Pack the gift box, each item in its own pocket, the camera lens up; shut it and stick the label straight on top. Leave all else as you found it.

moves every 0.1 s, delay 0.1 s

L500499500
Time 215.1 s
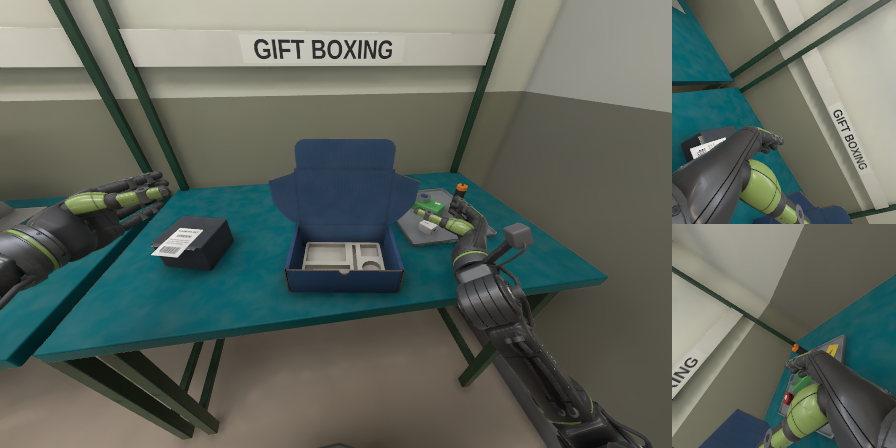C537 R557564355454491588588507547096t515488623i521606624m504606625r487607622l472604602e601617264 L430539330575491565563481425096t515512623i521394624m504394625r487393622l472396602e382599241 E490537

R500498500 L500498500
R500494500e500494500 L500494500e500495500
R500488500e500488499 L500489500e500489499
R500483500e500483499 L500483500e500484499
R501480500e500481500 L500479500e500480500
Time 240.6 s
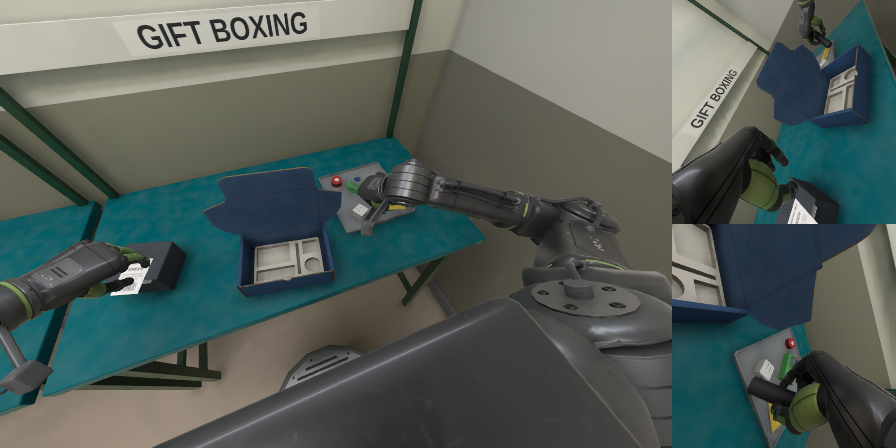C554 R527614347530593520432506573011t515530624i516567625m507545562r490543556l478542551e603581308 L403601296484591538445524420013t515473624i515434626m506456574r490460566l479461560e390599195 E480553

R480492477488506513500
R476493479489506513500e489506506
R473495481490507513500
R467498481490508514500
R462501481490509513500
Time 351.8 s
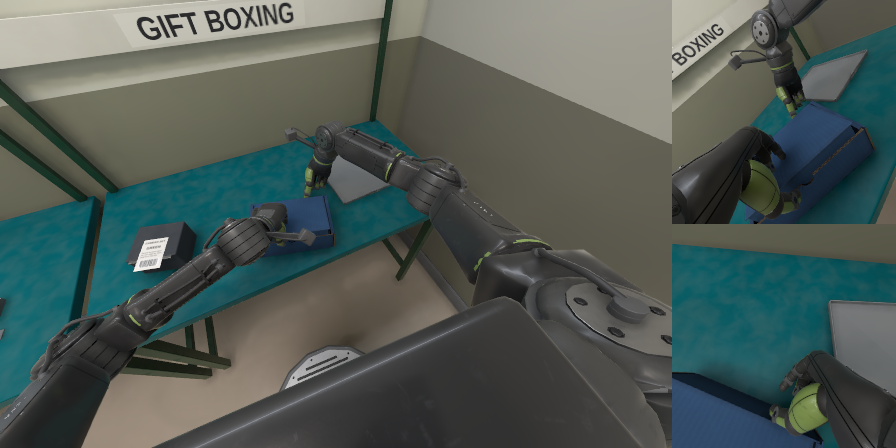C554 R476632377471579447486552584011t516528624i515564625m507543574r490541566l478540559e550578329 L466622335499598521501521402030t515484624i515422625m506457574r490460565l479460559e405601258 E480553

Rt499500501 L499509491511501500500
L499511494509500500500
L500512496507500500500
Rt499500500 L500511497505500500500
Rt499500500 L500509498503500500500i500504500
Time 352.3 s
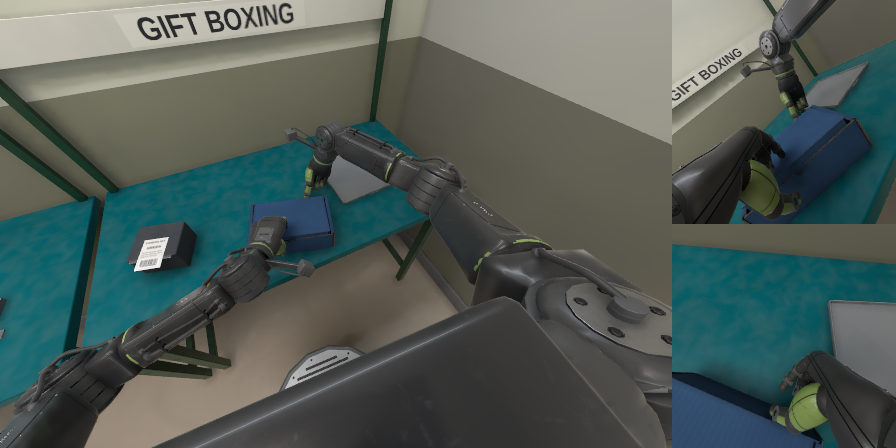C554 R476632378471579447486552584010t515528625i515564625m507543574r490541566l478540559e550578330 L466627332499592540499540408033t515485624i515419625m506457574r490460566l479460559e403607247 E480553

L500507499
Rt500501499 L499505499501500500500i501505500
L499503499i501506500
hold
L500501499
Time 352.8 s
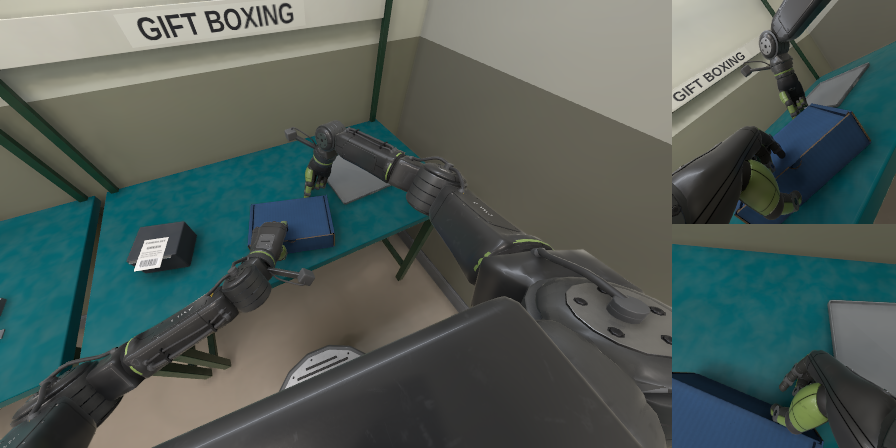C554 R476632378471579447486552584009t515529624i515564625m507543574r490541566l478540559e550578330 L465629332500590543499543410032t515486624i515419625m506457574r490460566l479460559e403608245 E480553

Li501506500
hold
hold
R500495501 L500497498
R500490503 L500491497
R499483504501499500500 L500483496i500504500e497493507
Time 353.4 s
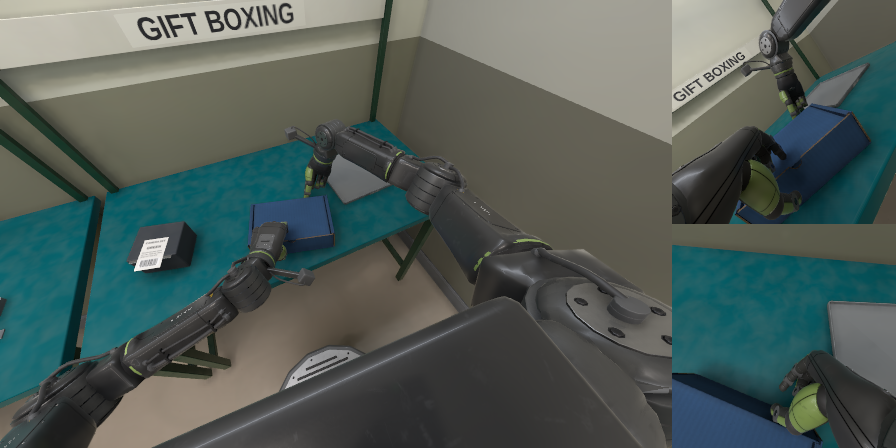C554 R476631378471579447486552584009t515529624i515564625m507543574r490541566l478540559e550577330 L465628331500590543499543410030t515486624i516425625m506457574r490460566l479460559e403608245 E480553

R499478504502499500500i500499500 L499476495t500499500e495491508
R500478502505497502500t500503499i500497499 L488480492502499500500t500488500i499505500e488492496
R502482498509495503500t501511497i502489497m500500498r500500498l501500499 L472489487506498500500e478492476
R503487493512493504500t500504499i500496499m500501500r500500499l501500500 L459497482508497501500t500490500i500505500e470489460
R503490490514492504500t501510497i501490497m500500498r500500498l500500498 L453501480509497501500t500496500i500505500e469485452
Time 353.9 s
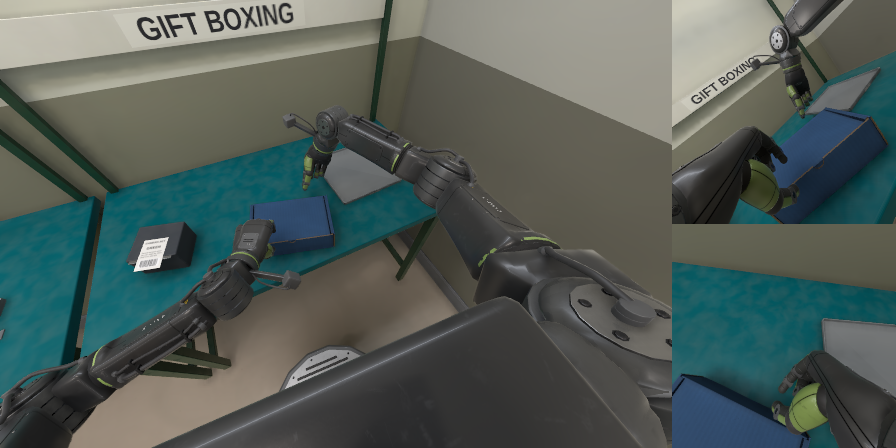C554 R476622379471585455478540589000t516536622i517557623m507543573r490541565l479540559e556575330 L454620326498587549501549413016t515475624i515430625m506457574r490460566l479460559e393603237 E480553

R504492489515491505500t500495502i499505502m500500501r500500501l500500501 L451503481510497500500t500498499i500505499e472482449
R505493490515491505500t500502500i500498500m500500499r500500499l500499500 L451504481510496500500t501487496i502514496m500500497r500500498l500500499e476478449
R505493490515491505500t499493502i499506502m500500502r500500501l500500502 L452504481510496501500t500495499i500506499m500500499r500500499l500501500
R505493490515491505500t499496501i499505501l500500501 L451503481510496501500t501490498i501510498m500500497r500500497l500500498
R505493490515491505500i499505501 L451504481510497501500t500507502i499494502m500500502r500500501l500500501
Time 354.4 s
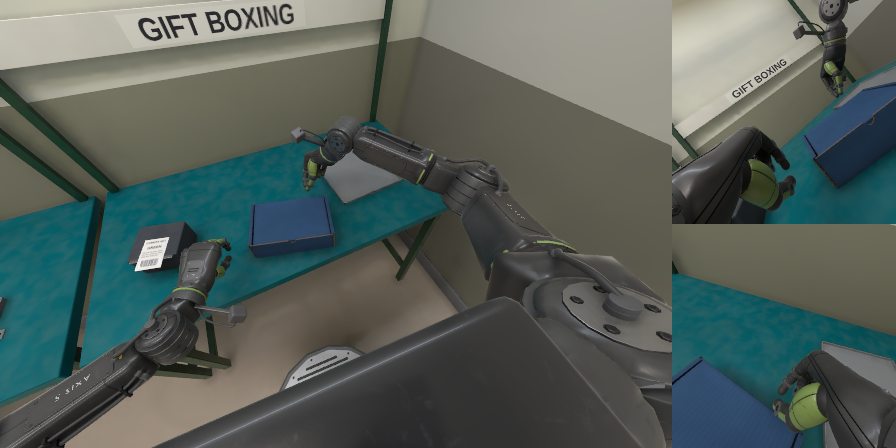C554 R478618375469592476460511591003t515533623i516560625m507543574r490540565l478539559e571578327 L428622316493576564506565424002t516466622i516441624m506457572r490460565l478461559e381591210 E480553

R505492489515490505500t500498501 L451504481510497501500t499507502i499493502e490472466
R505492489515490505500 L452504481510496501500i499491502e491472474
R506493490515491505500 L452503481510496501500
R506494490515491505500 L452503481510496500500
R505494490515491505500 L451503481510497500500
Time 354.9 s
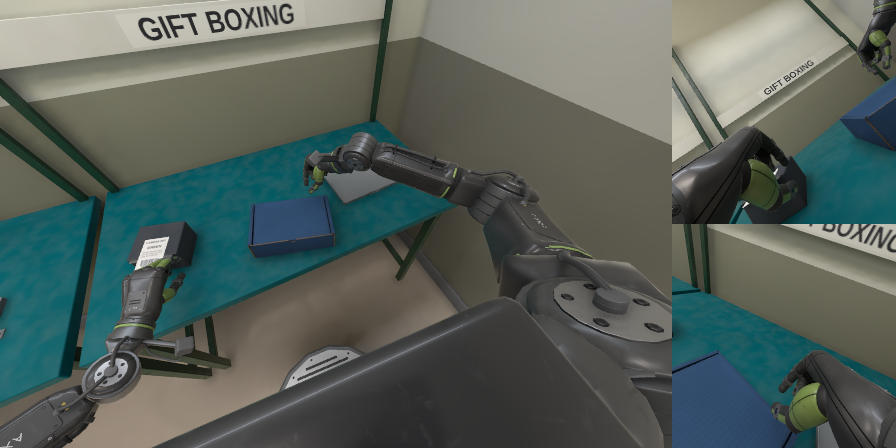C554 R481615371464593495447484583006t515531624i515562625m507543575r490541566l478539560e581580323 L403624307488565575508576436012t515473624i515434625m506457575r490460566l478461560e378578197 E480553

R505495491512492505500 L459502484508498501500
R504496494509494504500 L471502489506498501500
R503497497506497502500 L484501494504498500500
L494499497
R501499499
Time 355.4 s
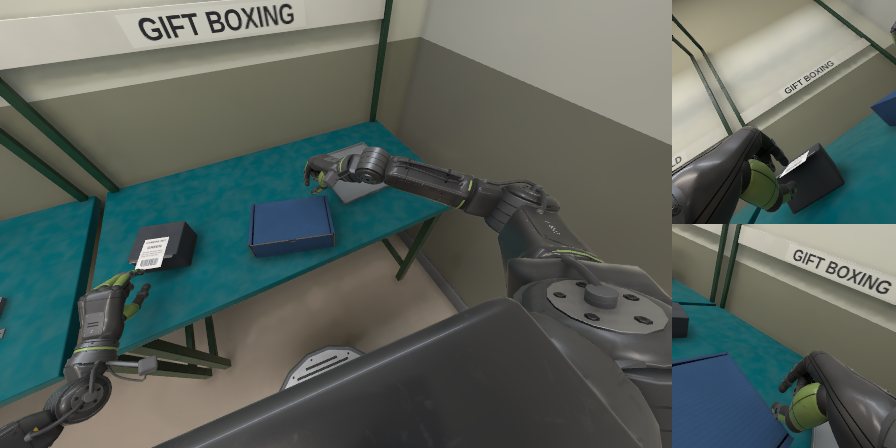C554 R482613368458590507440466572006t515531624i515562625m507543575r490541566l478539560e588582319 L386625302485556582510583445013t515473624i515434625m506457575r490460566l478461560e376572193 E480553

hold
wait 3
R502499499 L502499500
hold
L502499500
R501499500
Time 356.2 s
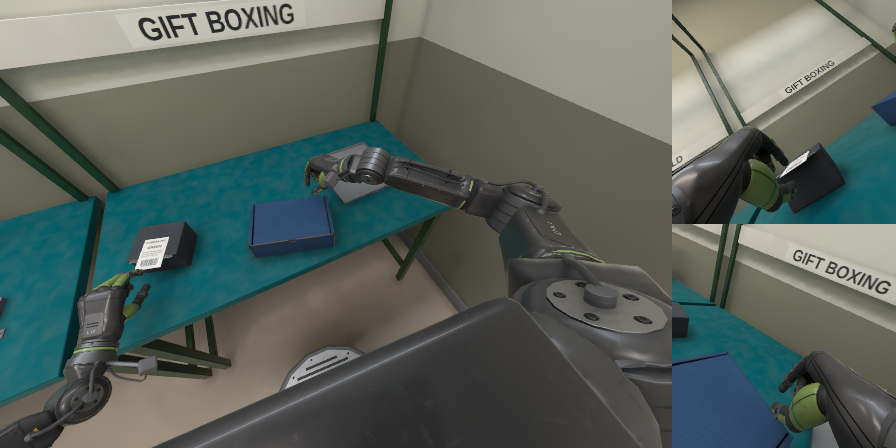C554 R482613368458590507440466572006t515531624i515562625m507543575r490541566l478539560e589582319 L386625301484556582510583445013t515473624i515434625m506457575r490460566l478461560e376571193 E480553

hold
L500499500t501497500i500501500
L499499503t500493499i500506499m500500498r500500498l501500499
L499499507501500500500t500498500i500501500m500499500r499500500l501500500
L498499511i499500500r500500501
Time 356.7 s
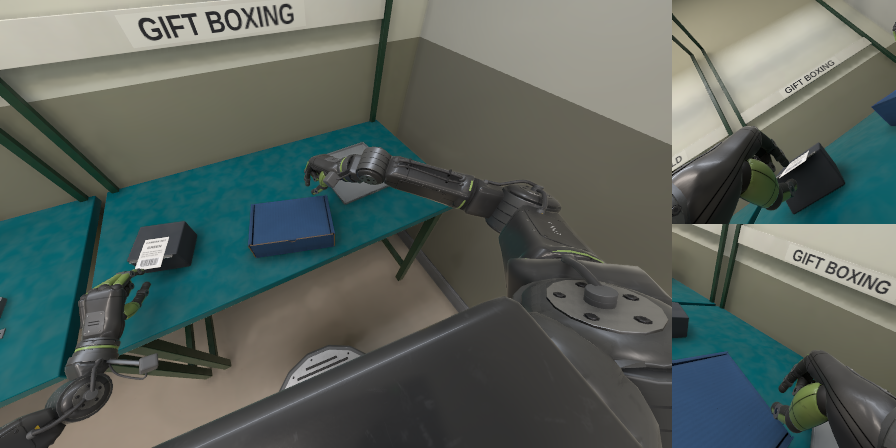C554 R482613368458590507440466572006t515531624i515562625m507543575r490541566l478539560e589582319 L386625303484556582510583445007t515469624i516437625m506457574r490460565l479461559e377572194 E480553

L497499512m500500501r500500501
L498499512
L499499511
L499499508
L499499506
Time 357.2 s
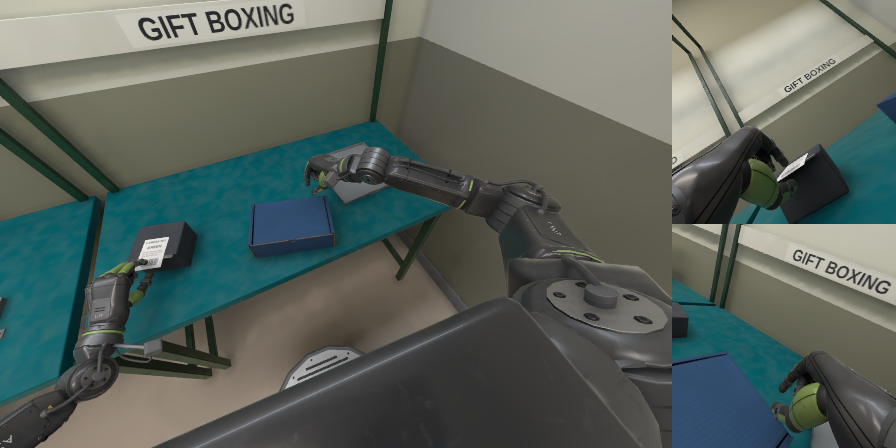C554 R482613368458590507440466572006t515531624i515562625m507543575r490541566l478539560e589582319 L385625309484555582510583446009t515470624i515435625m506456574r490460566l479461559e377577196 E480553

hold
hold
Lt500498500i500501500
Lt500494500i500505500
hold
Lt500495500i501505500
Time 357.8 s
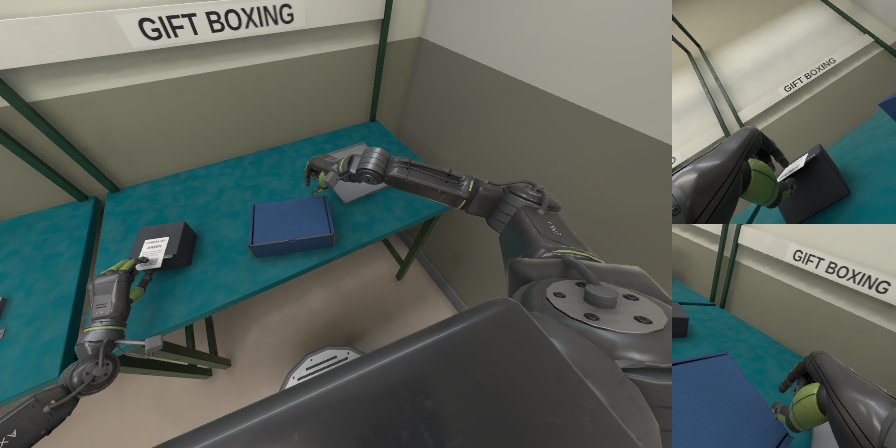C554 R482613368458590507440466572006t515531624i515562625m507543575r490541566l478539560e589582319 L384625310484555582510584446005t515467625i515438626m506457574r490460566l479461559e378578197 E480553

Lt500495500i501505500
Lt500495500i501505500
Lt500495500i500505500
Lt500495500i500505500
Lt500498499i500502499
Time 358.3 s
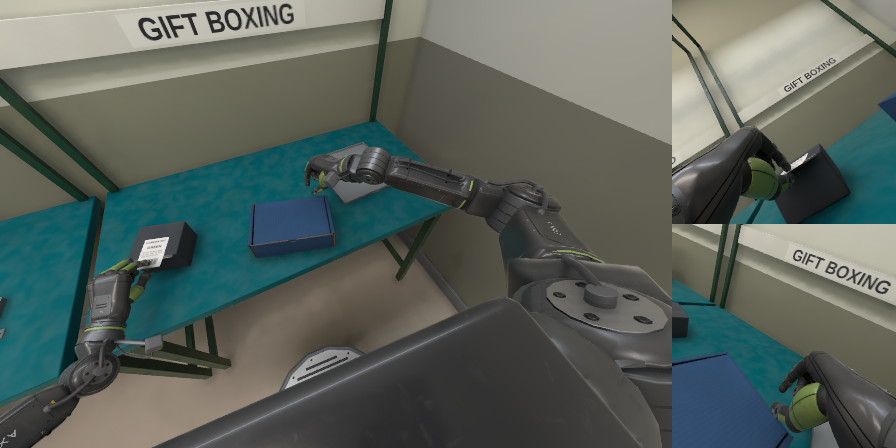C554 R482613368458590507440466572006t515531624i515562625m507543575r490541566l478539560e589582319 L384625310484555582510583446000t515461625i516444626m506457574r490460566l479461559e378578197 E480553

Lt501494497i501507497m500500498r500500498l500500499
Lm500500497r500500497l500500497
Lt500494498i501507498m500500497
Lm500500497r500500497
L501498499m500500497r500500497l500500498
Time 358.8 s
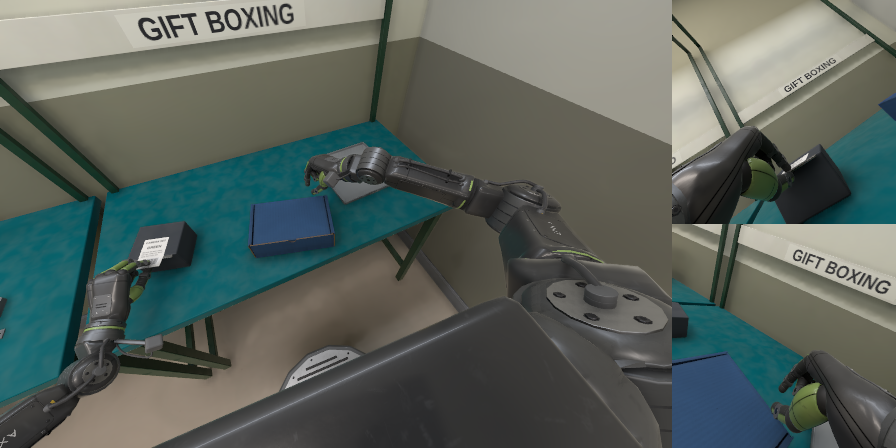C554 R482613368458590507440466572006t515531624i515562625m507543575r490541566l478539560e589582319 L384625310484555582510584446000t515459624i516445626m506456571r490460563l479461557e378578197 E480553

L501495499m500500497l500500498
L501492499t501495499i501507498m500500497r500499498l500499498
L501488499r500499498
L502481497l500499499
L502475495
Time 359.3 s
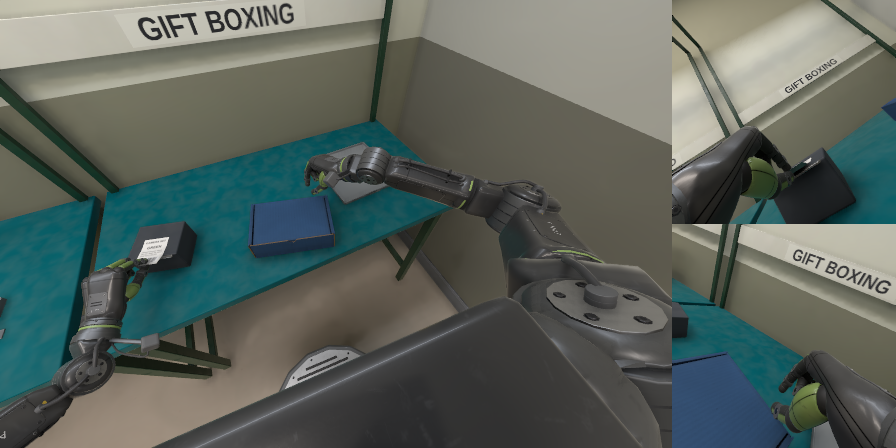C554 R482613368458590507440466572006t515531624i515562625m507543575r490541566l478539560e589581318 L384621310484555582510583446000t515458624i516446626m506456567r490459560l478460554e377576196 E480553

L506474496
L513477500501500501500
L525483507
L538492514502500500500
L548497518503500500500e510540516
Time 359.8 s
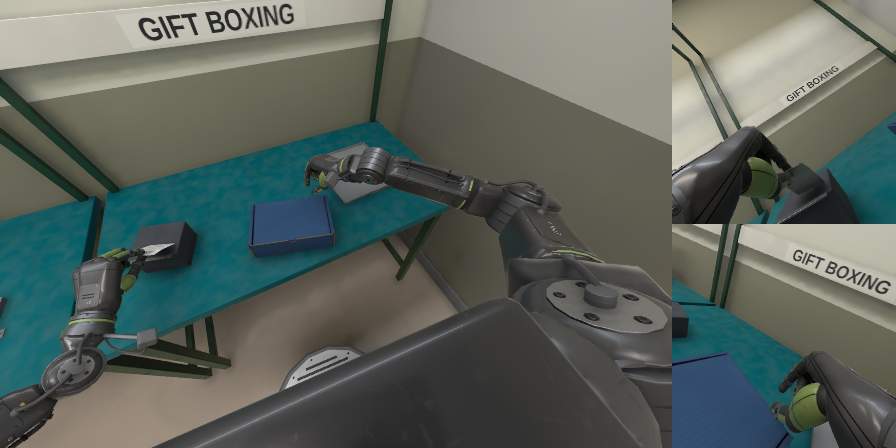C554 R482613368458590507440466572006t515531624i515562625m507543575r490541566l478539560e589582319 L392611312484554582509584447000t515458624i516447626m506456567r490459559l478459554e376570195 E480553

L551499519503501501500
L551499519503501501500
L550499519503500501500
L550499519503500501500
L550500518503501500500e527538529
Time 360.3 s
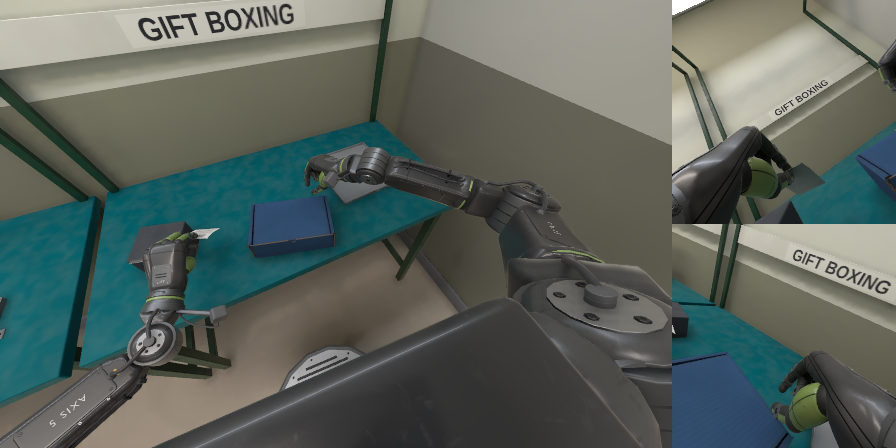C554 R482613368458590507440466572006t515531624i515562625m507543575r490541566l478539560e589582319 L419611323484550585508587451000t515458624i516447626m506456567r490459559l478459554e384595206 E480553

L550499519503501500500e529534532
L550499519e533532532
L550500518502500501500e536529530
L550499518503500501500e538525530
L549499518503501500500e539521530
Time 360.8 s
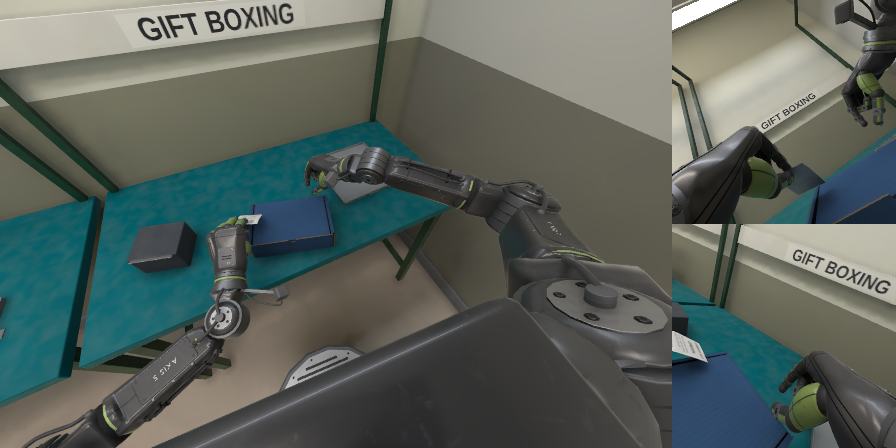C554 R482613368458590507440466572006t515531624i515562625m507543575r490541566l478539560e589582318 L447611334484546588507589455000t515458624i516447626m506456567r490459559l478459554e401613222 E480553

L549500519503501500500e540517529
L542500516e535512525
L531499511502500500500e526506518
L517499505e515503510
hold
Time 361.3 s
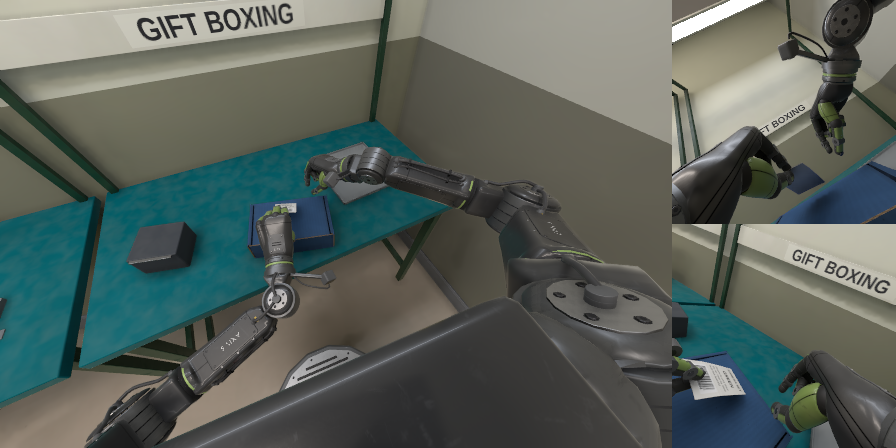C554 R482613368458590507440466572006t515531624i515562625m507543575r490541566l478539560e588582318 L469611343483541589507591459000t515458624i516447626m506456567r490459559l478459554e422622237 E480553

L500499499
hold
hold
hold
hold
L498500498
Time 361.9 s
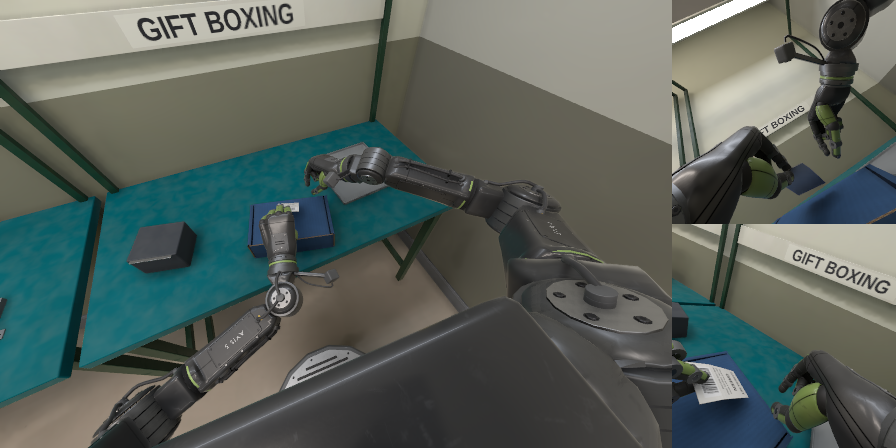C554 R482613368458590507440466572006t515531624i515562625m507543575r490541566l478539560e588582318 L469611343484542589507591459000t515458624i516447626m506456567r490459559l478459554e422622237 E480553

hold
hold
hold
R495499497 L499501499500500499500
R490500495 L498504500501499497500
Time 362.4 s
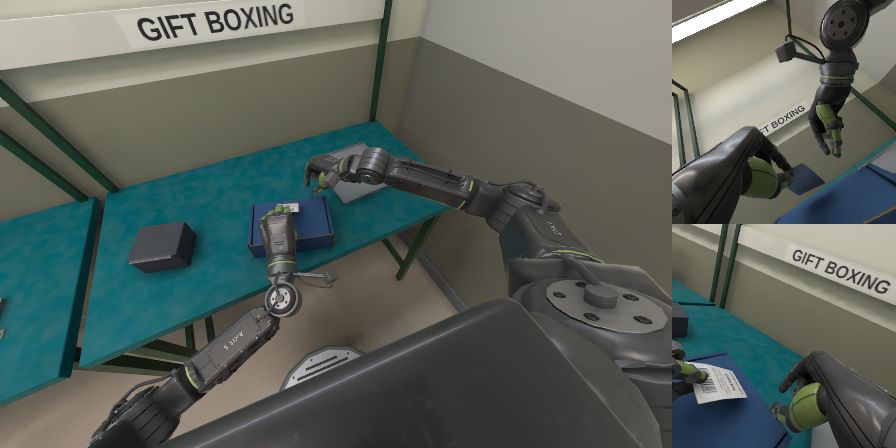C554 R482613368458590507440466572006t515531624i515562625m507543575r490541566l478539560e588582318 L468612343484542589507591459000t515458624i516447626m506456567r490459559l478459554e422622237 E480553

R484502493 L498508501501498495500
R480503492 L498510501501498494500
R478503491 L499511499501499496500
R479503491 L499511496501499498500
R482504493 L500511494
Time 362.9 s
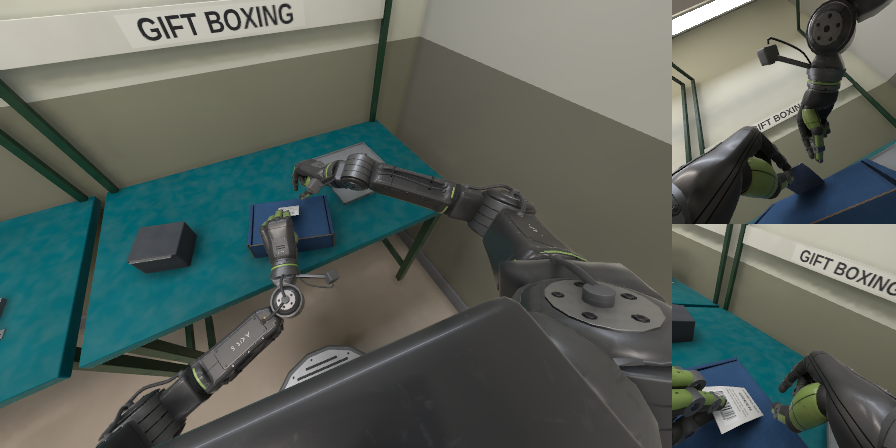C554 R472615364458590507440466572006t515531624i515562625m507543575r490541566l478539560e580587320 L468618343485541590515591461000t515458624i516447626m506456567r490459559l478459554e424623235 E480553

R485505494500499500500 L501510494
R488506494 L500508495
R490507495 L500505497
R492506496 L500502498
R495503497
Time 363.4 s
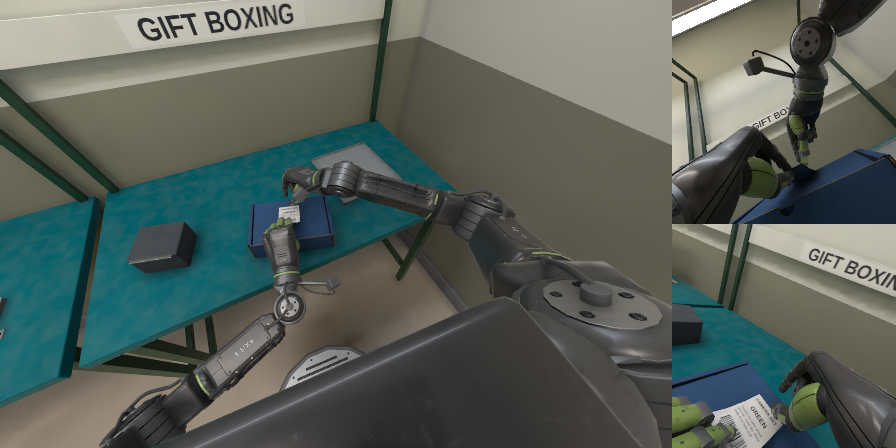C554 R465619362458590506439466572006t515531624i515562625m507543575r490541566l478539560e574590320 L468622341485541590515591461000t515458624i516447626m506456567r490459559l478459554e425624234 E480553

R497501498
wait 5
R499498499
hold
hold
hold
R500501499
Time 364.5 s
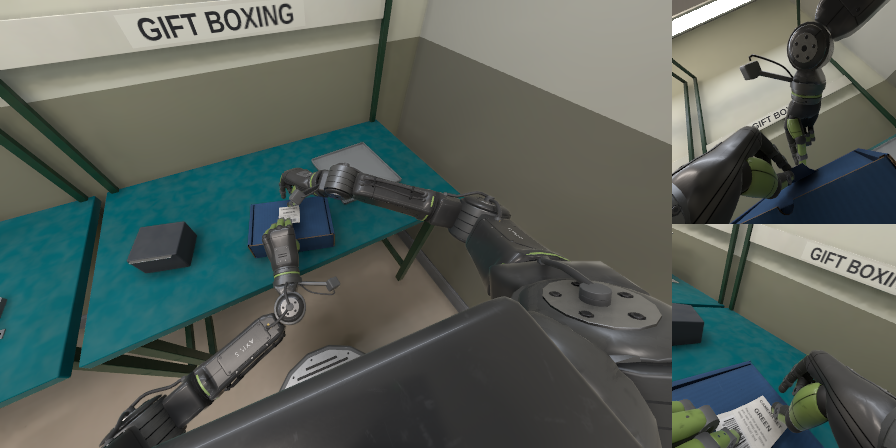C554 R465619362458590506439466572006t515531624i515562625m507543575r490541566l478539560e574591320 L468622341485541590515591461000t515458624i516447626m506456567r490459559l478459554e425624234 E480553

R500504499
R500506498500501500500e500501499
R500507498
R500506498
R499505498
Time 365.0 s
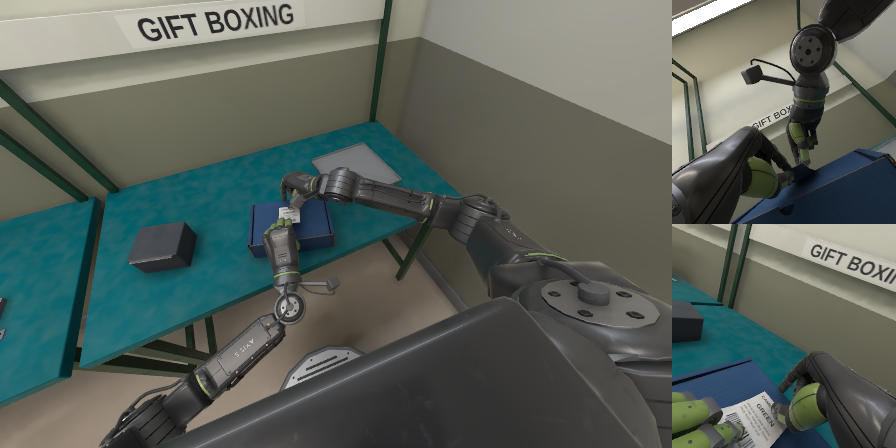C554 R465623362457590507440466572006t515532624i515562625m507543575r490541566l478539560e574592319 L468622341485541590515591461000t515458624i516447626m506456567r490459559l478459554e425624234 E480553

R500504497
R500504496
R501503494
R501503492t500496501
R500502492t500494501
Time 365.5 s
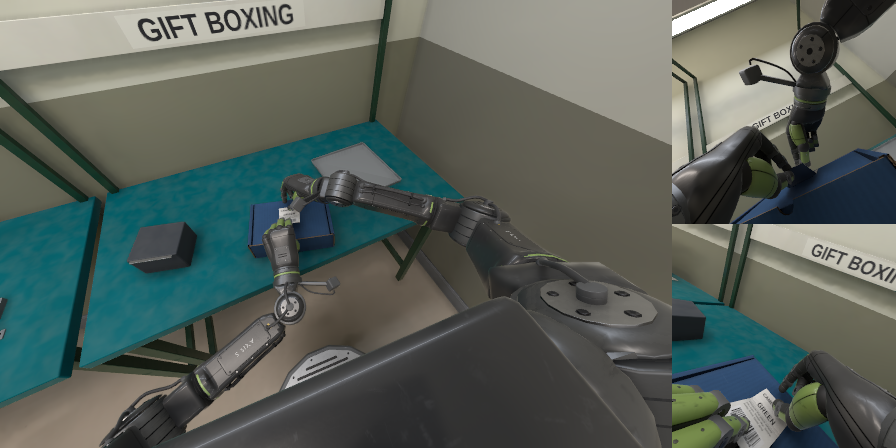C554 R465623360457590507440466572001t515536623i515562625m507543575r490541566l478539560e574593318 L468622341485541590515591461000t515458624i516447626m506456567r490459559l478459554e425624234 E480553

R500502494t500493501
R500502496t499492502
Rt499491502
hold
Rt500490502
Rt500489502 Lt501497499i501504499r500499500
Lt500499500i500501500r500499500
Rt499489502 Lt500501500i500499500r500501500
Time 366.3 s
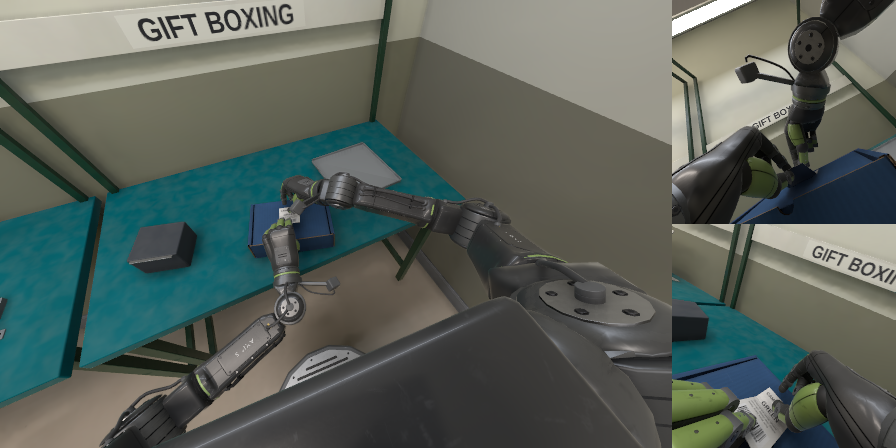C554 R465623359457590507440466572004t515534623i515562625m507543575r490541566l478539560e574593318 L468622341485541590515591461000t515458624i516446626m506456567r490459559l478459554e425624234 E480553

Rt499489503 Lt500503500i500497500r500501500
Rt499489503 Lt500505500i499495500
Lt500509500i499493500m500500502r500500502l500501502
Rt499488502 Lt500509500i499495500m500499504l501501504
Lt500508500
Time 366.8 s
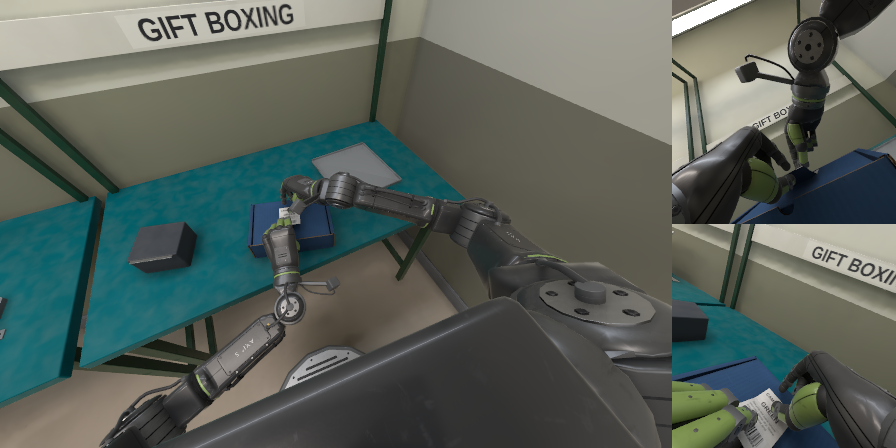C554 R465623359457590507440466572005t515533625i515562625m507543575r490541566l478539560e574593318 L468622341485541590515591461003t515467624i516440626m506456569r490459561l478460556e425624234 E480553

Lm500499503r500500502l501501503
Lm500500502r500500502l500500502
R501504497 Lm500500502
Rt499487501 L500499498t500499500r500500502l500500501
L500499497t501498500m500500501r500500502
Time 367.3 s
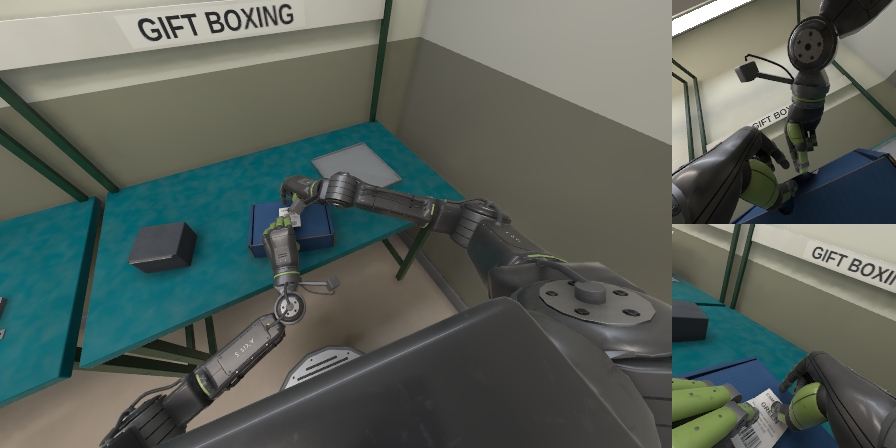C554 R465623359457590507440466572005t515532625i515562625m507543575r490541566l478539560e574593318 L468622341485541590515591461009t515471624i515439626m507456573r490459563l479461559e425624234 E480553

L500499496t501497500m500501501
L500499496t500497500r500500502
Rt498490502 L501499496t500497500m500501501
L501499496
L501499496t500497499
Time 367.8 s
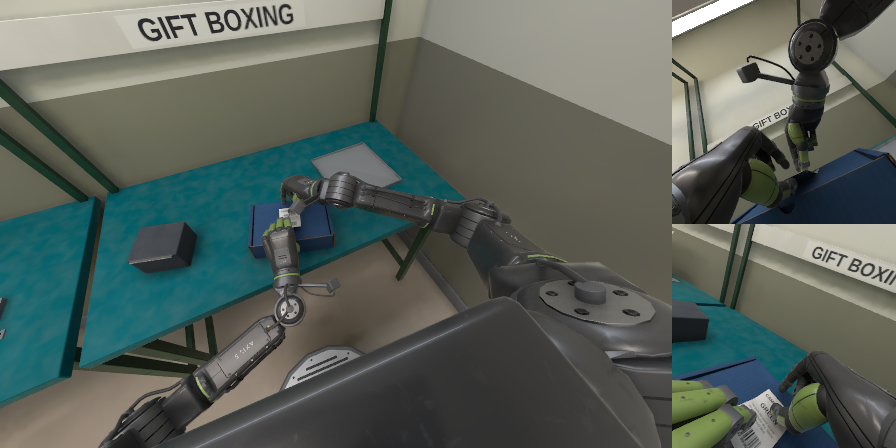C554 R465623359457590507440466572008t516529624i515562625m507543575r490541566l478539560e574593318 L468622340485541590515591461006t515469625i515439626m507457574r490460566l479461559e425624233 E480553

L500499496
Rt497492501 L500499496
Rt497493501 L500499496t499500500
L500499497
Rt497494501 L500499497
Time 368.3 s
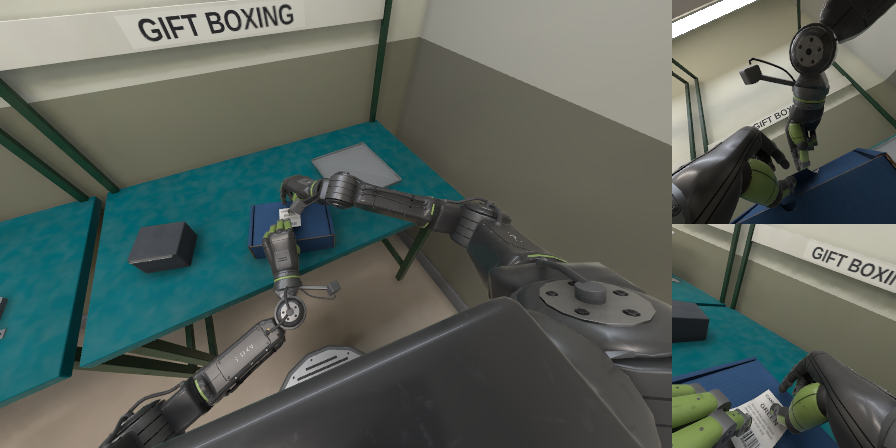C554 R465622359457590507440466572008t516529625i515562625m507543575r490541566l478539560e574593319 L469622339485541590515591461004t515467624i515439626m507457574r490460566l479461559e424624233 E480553

L500499497t500501500
L500499497
Rt496495501 L500499497
L500499496
L500499495
